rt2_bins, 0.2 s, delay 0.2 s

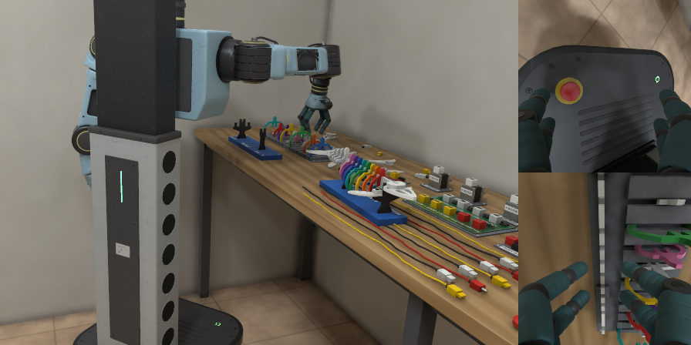R 629 -214 824, 8 11 -99, -77 64 1, 34, tips 18 -25 131, 19 25 131, -19 25 131, -19 -25 131. L 126 108 345, 19 -49 -85, -5 -87 49, 112, tips 19 66 131, 19 -66 131, -19 -66 131, -19 66 131. Base. Camera -1116 -833 1173, 87 41 -27, 44 -90 5

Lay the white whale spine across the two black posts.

0 128 128 128 128 128 128 177 128 128 128 128 128 128 128 128 128 128 128 128 128 128 128 128 128 128 0 128 128 128 128 128 128 128 128 128 128 128 128 128 128 128
